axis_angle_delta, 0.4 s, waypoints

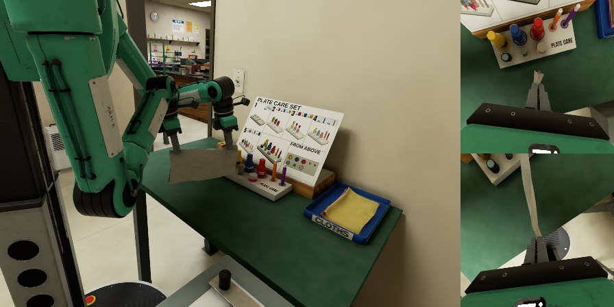R 298 62 188, 20 0 -98, 2 -100 1, 2. L 487 62 188, 21 1 -98, 1 -100 0, 2. Base. Camera 176 -733 507, 34 86 -38, 94 -35 6

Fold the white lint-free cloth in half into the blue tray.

right position: 0.0 -0.1 0.0; rotation: 0.49 -0.46 -0.74 0.1; gripper: 0.1
left position: 0.0 -0.1 0.0; rotation: 0.11 -0.18 -0.98 0.1; gripper: 0.0
base: 2.8 -2.8 -6.9
